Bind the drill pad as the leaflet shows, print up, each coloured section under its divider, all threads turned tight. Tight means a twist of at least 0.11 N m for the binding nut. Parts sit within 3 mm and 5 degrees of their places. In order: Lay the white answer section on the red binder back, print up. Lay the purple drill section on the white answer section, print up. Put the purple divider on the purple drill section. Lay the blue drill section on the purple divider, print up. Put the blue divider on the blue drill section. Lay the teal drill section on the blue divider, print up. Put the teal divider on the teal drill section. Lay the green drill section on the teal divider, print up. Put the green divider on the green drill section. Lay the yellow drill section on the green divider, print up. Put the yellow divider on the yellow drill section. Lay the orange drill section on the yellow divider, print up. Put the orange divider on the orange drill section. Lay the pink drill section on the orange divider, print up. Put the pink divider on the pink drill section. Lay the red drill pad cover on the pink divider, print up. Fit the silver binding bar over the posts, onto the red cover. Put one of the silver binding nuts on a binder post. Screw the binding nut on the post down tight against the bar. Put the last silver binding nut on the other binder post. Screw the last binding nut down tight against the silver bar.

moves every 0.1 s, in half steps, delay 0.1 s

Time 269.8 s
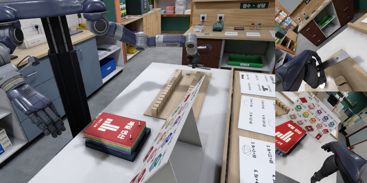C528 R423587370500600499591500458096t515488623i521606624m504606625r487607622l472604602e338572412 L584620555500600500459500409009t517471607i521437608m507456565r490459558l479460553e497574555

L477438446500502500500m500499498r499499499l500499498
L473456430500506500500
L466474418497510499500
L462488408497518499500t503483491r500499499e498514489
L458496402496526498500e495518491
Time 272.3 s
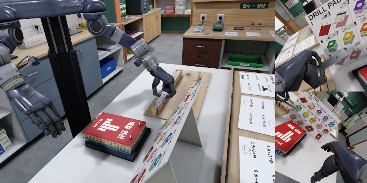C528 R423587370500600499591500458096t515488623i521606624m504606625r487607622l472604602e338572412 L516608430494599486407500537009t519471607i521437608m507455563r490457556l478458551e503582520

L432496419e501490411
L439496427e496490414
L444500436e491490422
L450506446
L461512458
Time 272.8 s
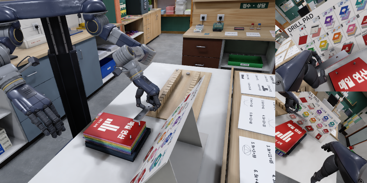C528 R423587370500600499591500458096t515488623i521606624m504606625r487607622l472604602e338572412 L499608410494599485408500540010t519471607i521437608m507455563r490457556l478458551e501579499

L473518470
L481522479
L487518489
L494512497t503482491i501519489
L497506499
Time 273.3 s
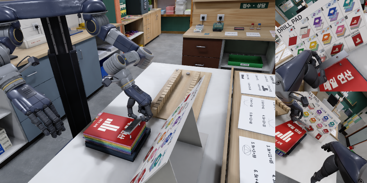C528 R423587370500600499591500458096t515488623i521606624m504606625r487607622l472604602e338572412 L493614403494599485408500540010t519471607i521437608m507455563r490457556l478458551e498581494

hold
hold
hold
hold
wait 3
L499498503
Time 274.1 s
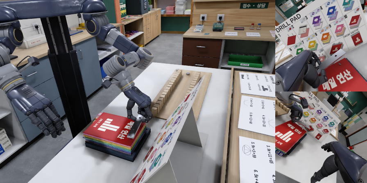C528 R423587370500600499591500458096t515488623i521606624m504606625r487607622l472604602e338572412 L493614403494599485408500540010t521471607i518437608m507455563r490457556l478458551e498581494

hold
L499498503
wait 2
L499498503500502500500
L498500504502506499500t500482491i504518489
L496504505503508498500
L494506506503510498500
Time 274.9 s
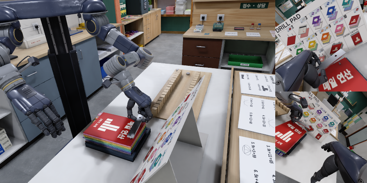C528 R423587370500600499591500458096t515488623i521606624m504606625r487607622l472604602e338572412 L493615403494599486410500543009t521471607i518438608m507455563r490457556l478458551e499581495

L494506506503510498500
L494508506503510498500e505494501
L495508503503508498500
L497508502502506499500
L498508504
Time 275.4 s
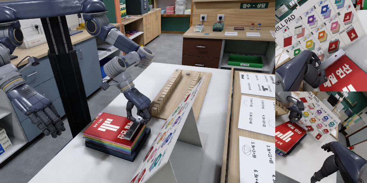C528 R423587370500600499591500458096t515488623i521606624m504606625r487607622l472604602e338572412 L492617404495599490414501550010t521471607i518438608m507455563r490457556l478458551e499581496

L499508503500500500500t499482491
L498508501
L498508501
L499508503
L499510503
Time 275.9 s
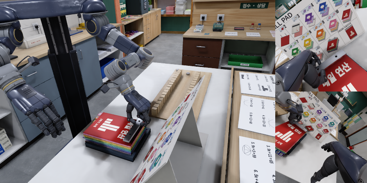C528 R423587370500600499591500458096t515488623i521606624m504606625r487607622l472604602e338572412 L492620404495599490414500551010t520471607i518437608m507455563r490457556l478458551e499582497

L499510503
L498510501
L498510501
L498506501
L499502503
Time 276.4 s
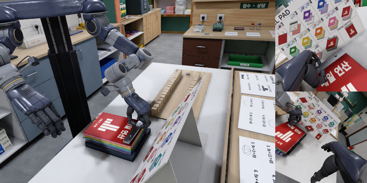C528 R423587370500600499591500458096t515488623i521606624m504606625r487607622l472604602e338572412 L492623404495599490414500551010t520471607i518437608m507455563r490457556l478458551e498583497

hold
Lt498482490i504519488
hold
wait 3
L501502502
hold
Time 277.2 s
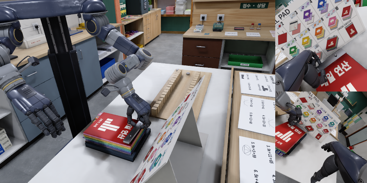C528 R423587370500600499591500458096t515488623i521606624m504606625r487607622l472604602e338572412 L492623404495599490414500551010t520471607i518437608m507455563r490457556l478458551e498583497

L502502503500496500500
L500502504500494500500
L498502504502504499500
L496500505502512499500
L495500503500506500500
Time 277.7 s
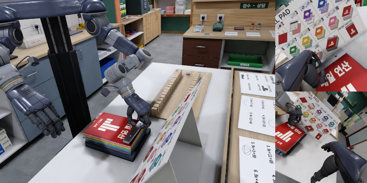C528 R423587370500600499591500458096t515488623i521606624m504606625r487607622l472604602e338572412 L492623404495599490415501552010t520471607i518437608m507455563r490457556l478458551e498583498

L496502500500496500500
L496502500500492500500
L497500499500494500500
L499502498500506500500
L500502500500514500500
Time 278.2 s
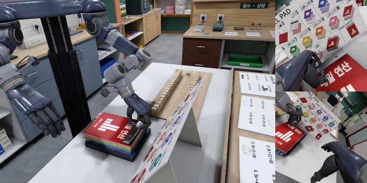C528 R423587370500600499591500458096t515488623i521606624m504606625r487607622l472604602e338572412 L492623404495599490413501550010t519471607i518437608m507455563r490457556l478458551e498584497

L499502503500506500500
L499502503500496500500
Lt498482491
hold
hold
hold
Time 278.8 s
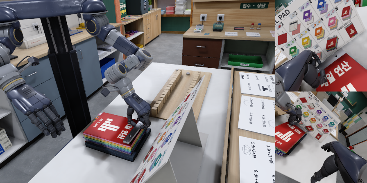C528 R423587370500600499591500458096t515488623i521606624m504606625r487607622l472604602e338572412 L492623404495599490414501551010t519471607i518437608m507455563r490457556l478458551e498584497

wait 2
L499502503
L502502503500498500500
L500502504500494500500
L499502505
L499502505500506500500
L498502504500514500500t498482490
L495504503500506500500
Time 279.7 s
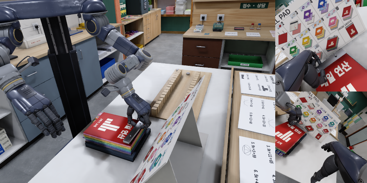C528 R423587370500600499591500458096t515488623i521606624m504606625r487607622l472604602e338572412 L492623404495599490415501552010t519471607i518437608m507455563r490457556l478458551e498584498

L494502501500496500500
L496502500502492499500
L497502499502492499500
L500502500500504500500
L500502500500514500500
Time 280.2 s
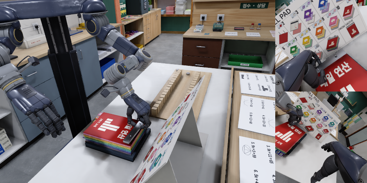C528 R423587370500600499591500459096t515488623i521606624m504606625r487607622l472604602e338572412 L492623404495599490413501549010t518471607i518437608m507455563r490457556l478458551e497584497

L499502503500508500500
L499502503500498500500
hold
hold
L499502503500500500500
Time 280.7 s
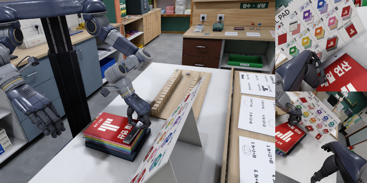C528 R423587370500600499591500458096t515488623i521606624m504606625r487607622l472604602e338572412 L492623404495599490414501551010t519471607i518437608m507455563r490457556l478458551e497584497

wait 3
L499502503502500499500
L498502501506500499500
L498502501508502498500
L498502501505502497500
L498502501503500498500
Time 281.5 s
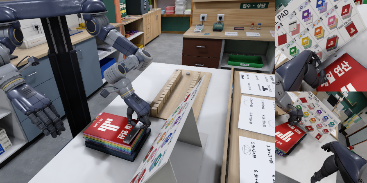C528 R423587370500600499591500458096t515488623i521606624m504606625r487607622l472604602e338572412 L492623404496600494414500551010t519471607i518437608m507455563r490457556l478458551e497583495

hold
hold
Lt497483491i503519487
hold
hold
hold
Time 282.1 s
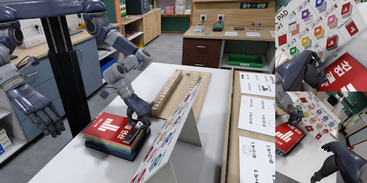C528 R423587370500600499591500458096t515488623i521606624m504606625r487607622l472604602e338572412 L492623404497600494413500550010t519471607i520437609m507455563r490457556l478458551e497583494

hold
L498502501500500500500
L497502502500496500500
L497502502500494500500
L496502500500492500500
L497502502500492500500
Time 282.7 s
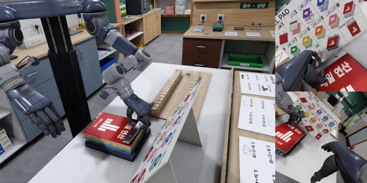C528 R423587370500600499591500458096t515488623i521606624m504606625r487607622l472604602e338572412 L492623404497600494411500545010t518471607i520437608m507455563r490457556l478458551e496583493

L497502502500496500500
L497502502500498500500
hold
hold
Lt500483491i501519488
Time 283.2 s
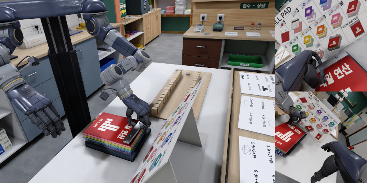C528 R423587370500600499591500458096t515488623i521606624m504606625r487607622l472604602e338572412 L492623404497600494409500541010t517471607i521437608m507455563r490457556l478458551e496584492

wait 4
L499498503500500500500
hold
hold
hold
L499500503t501489495i502513493
L499500503502500499500t500498499i500503499
Lt500501500i500499500
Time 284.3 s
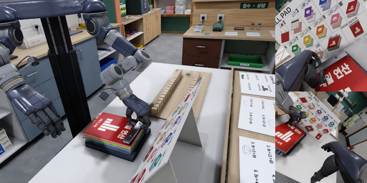C528 R423587370500600499591500458096t515488623i521606624m504606625r487607622l472604602e338572412 L492623404498600494409500542010t516471607i519437609m507455563r490457556l478458551e496584492

L499498503t499503500i499497500
Lt499504500i500496500
Lt499507501i499493500m500500502r500501501l500501501
Lt501504499i499494499m500501505r500500503
L498496501t501502499m500500506r500501504l501502505
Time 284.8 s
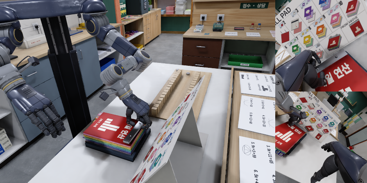C528 R423587370500600499591500458096t515488623i521606624m504606625r487607622l472604602e338572412 L492623404498600495409500542020t515478608i518429608m507456565r490458557l478459552e496583492

Lm500500506r500501503l501501504
Li499500500m500500506r500503504l501502504
Lm500501505r500502504l500500504
Lr500502503l500500504
Lr500500502l500500502
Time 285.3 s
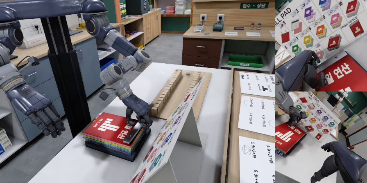C528 R423587370500600499591500458096t515488623i521606624m504606625r487607622l472604602e338572412 L492623404498600495409500542020t516478607i517428608m507456574r490460564l478461558e496583492

L496500493r500500502
L492500482
L481498465r500499501
L475498450
L473500442
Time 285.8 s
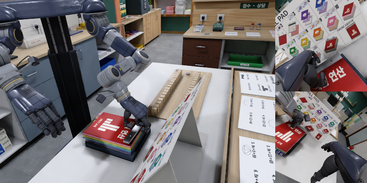C528 R423587370500600499591500458096t515488623i521606624m504606625r487607622l472604602e338572412 L489623397498600495409500542020t516478606i517428608m507457574r490460566l478461559e493582484

L474500444
L479498457
L488498475
L496498489
L502498496
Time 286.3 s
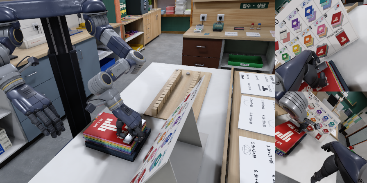C528 R423587370500600499591500458096t515488623i521606624m504606625r487607622l472604602e338572412 L484623386498600495409500541020t516478606i517428608m507457574r490460566l478461559e488578475

L505498497
L505500497
L503500498
L502498499
Le501492495
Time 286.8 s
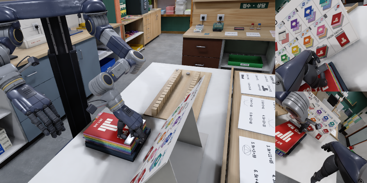C528 R423587370500600499591500458096t515488623i521606624m504606625r487607622l472604602e338572412 L485623385498600495409500542021t516478607i517428608m507457574r490460566l478461559e488578474

Lt501500500
hold
Lt501499500
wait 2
L498498504
L496494505
L495484503
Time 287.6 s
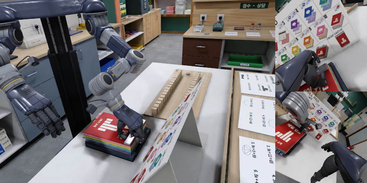C528 R423587370500600499591500458096t515488623i521606624m504606625r487607622l472604602e338572412 L485623385498600495409500542020t517478607i517428608m507457574r490460566l478461559e488577474

L497472502
L498460504
L498452504
L501444506
L506444510e512474493
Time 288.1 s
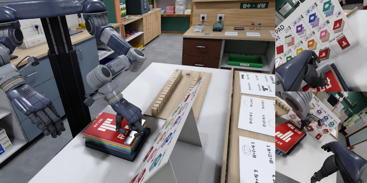C528 R423587370500600499591500458096t515488623i521606624m504606625r487607622l472604602e338572412 L485613386498600495409500542020t517477607i517428608m507457574r490460566l478461559e490574473

L507456512e512478497
L506472510
L501486506
L499496503
hold
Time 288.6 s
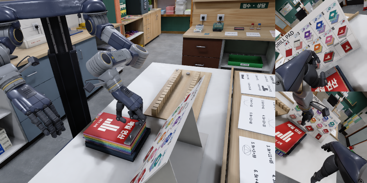C528 R423587370500600499591500458096t515488623i521606624m504606625r487607622l472604602e338572412 L486605387498600495409500542020t517477607i517428608m507457574r490460566l478461559e492571473

hold
Lt500501501i500499502
Lt500506508i498493510
Lt501517516i498480516
Lt501527515i499473513
Lt501528507i501479505
Lt498516501i501489500
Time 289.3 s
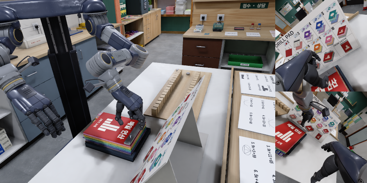C528 R423587370500600499591500458096t515488623i521606624m504606625r487607622l472604602e338572412 L486605387498600495409500542055t518500624i514402625m507457574r490460566l478461559e492571473

Lt497507499i500495499
Lt497503499i500497499
hold
hold
hold
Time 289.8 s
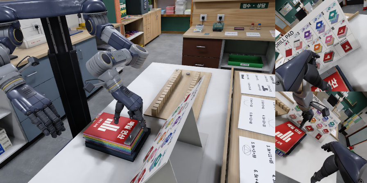C528 R423587370500600499591500458096t515488623i521606624m504606625r487607622l472604602e338572412 L486605387498600495409500542070t515512623i515397625m507457574r490460566l478461559e492571473

hold
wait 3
L500486504t500496502i500502501
L504472507t500484502i500510501
L510454513t500483502i500512501
L517442525t500487500i500511499
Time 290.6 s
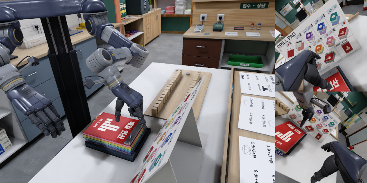C528 R423587370500600499591500458096t515488623i521606624m504606625r487607622l472604602e338572412 L487600388498600495409500542052t515499625i515407626m507457574r490460566l478461559e493569473

L531448540t500491499i500509499e528484523
L541464555t500489500i500511500e535492540
L556480571t500487500i500513500e538506561
L568492588t500493500i500508500e538518580
L577500599t501493499i501508499m500500499e535522595
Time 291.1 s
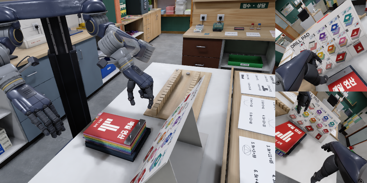C528 R423587370500600499591500458096t515488623i521606624m504606625r487607622l472604602e338572412 L500591404498600494409500541027t515483624i515424625m507457574r490460566l478461559e503569487

L581500606t500501500i500503500m499500500e530522606
L581498610t500498500i500502500e518522610
L579500614t500497500i500503500e508522612
L577500615502498499500t501483497i501516497m500500498r500500498l500499499e498522610
L575500616t500497500i500503500m501500500r500500501l501500500e489518604
